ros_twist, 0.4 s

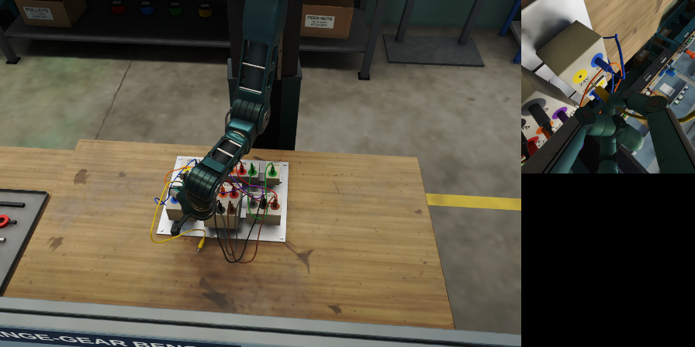R 308 -236 979, -72 -40 -57, -52 -25 82, 16, tips 0 29 107, 8 5 149, -9 5 149. Base. Camera 988 -69 1866, -63 3 -77, 5 100 0

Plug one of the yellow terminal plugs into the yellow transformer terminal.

twist: {linear: {x: -0.010, y: 0.003, z: -0.034}, angular: {x: 0.03, y: 0.05, z: -0.01}}
gripper: {position: 0.001}
thumb: {thumb_x: 0.000, thumb_y: 0.000, thumb_z: 0.000}
index: {index_x: 0.000, index_y: 0.000, index_z: 0.000}
middle: {middle_x: 0.000, middle_y: 0.000, middle_z: 0.000}
cmd_vel: {linear: {x: 0.000, y: 0.000}, angular: {z: 0.000}}
